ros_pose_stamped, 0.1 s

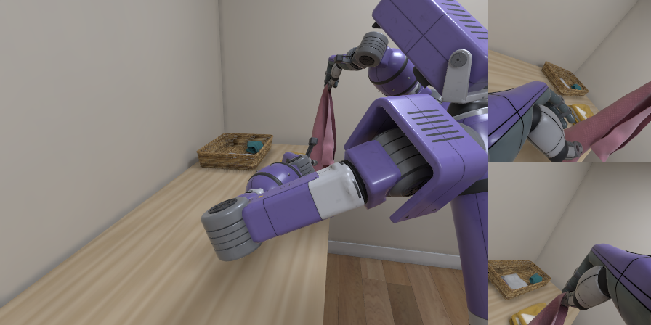R 595 -32 1243, 55 -2 -83, 82 -19 55, 0, tips 13 40 125, 18 52 126, 3 49 126, -13 47 121. L 512 91 1019, 39 -88 -27, -91 -41 0, 30, tips 15 -24 124, 21 -70 125, 4 -69 125, -13 -70 122. Base. Camera -322 634 1333, 89 -35 -30, -37 -93 -3
right_pose: {position: {x: 0.5946, y: -0.0325, z: 1.2429}, orientation: {x: 0.740, y: 0.607, z: 0.217, w: 0.191}}
right_gripper: {position: 0.0000}
right_thumb: {thumb_x: 0.0127, thumb_y: 0.0399, thumb_z: 0.1253}
right_index: {index_x: 0.0180, index_y: 0.0525, index_z: 0.1261}
right_middle: {middle_x: 0.0033, middle_y: 0.0493, middle_z: 0.1257}
right_ring: {ring_x: -0.0126, ring_y: 0.0471, ring_z: 0.1214}
left_pose: {position: {x: 0.5116, y: 0.0908, z: 1.0193}, orientation: {x: 0.669, y: -0.434, z: 0.506, w: 0.330}}
left_gripper: {position: 0.0299}
left_thumb: {thumb_x: 0.0147, thumb_y: -0.0244, thumb_z: 0.1243}
left_index: {index_x: 0.0211, index_y: -0.0696, index_z: 0.1250}
left_middle: {middle_x: 0.0040, middle_y: -0.0691, middle_z: 0.1251}
left_ring: {ring_x: -0.0126, ring_y: -0.0697, ring_z: 0.1218}
base: {forward: 0.0000, left: 0.0000, turn_left: 0.000}

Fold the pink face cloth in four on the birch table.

right_pose: {position: {x: 0.5946, y: -0.0325, z: 1.2430}, orientation: {x: 0.740, y: 0.607, z: 0.217, w: 0.191}}
right_thumb: {thumb_x: 0.0173, thumb_y: 0.0663, thumb_z: 0.1144}
right_index: {index_x: 0.0195, index_y: 0.0352, index_z: 0.1192}
right_middle: {middle_x: 0.0045, middle_y: 0.0415, middle_z: 0.1215}
right_ring: {ring_x: -0.0126, ring_y: 0.0469, ring_z: 0.1212}
left_pose: {position: {x: 0.5179, y: 0.0752, z: 1.0358}, orientation: {x: 0.652, y: -0.439, z: 0.512, w: 0.347}}
left_gripper: {position: 0.0301}
left_thumb: {thumb_x: 0.0148, thumb_y: -0.0243, thumb_z: 0.1243}
left_index: {index_x: 0.0211, index_y: -0.0697, index_z: 0.1249}
left_middle: {middle_x: 0.0041, middle_y: -0.0692, middle_z: 0.1251}
left_ring: {ring_x: -0.0126, ring_y: -0.0698, ring_z: 0.1217}
base: {forward: 0.0000, left: 0.0001, turn_left: 0.000}
